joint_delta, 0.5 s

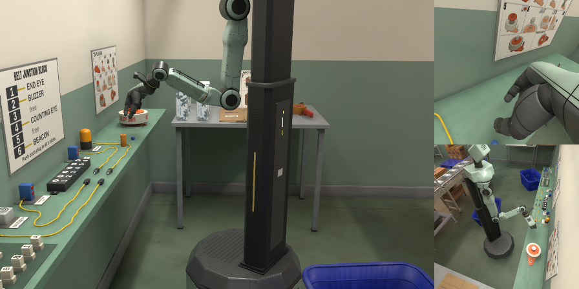R joints -51 -2 122 -30 -87 76, 450 316 118, 17 37 -91, 92 -40 1, 22, tips 20 28 149, 20 85 150, 8 52 89, -13 48 80. Torso joints 726. Base. Camera -999 1673 533, 55 -79 -28, -82 -57 1

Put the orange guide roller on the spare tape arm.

R369460470487616634501t500500500i501499499m499500500r500500500 B500500500
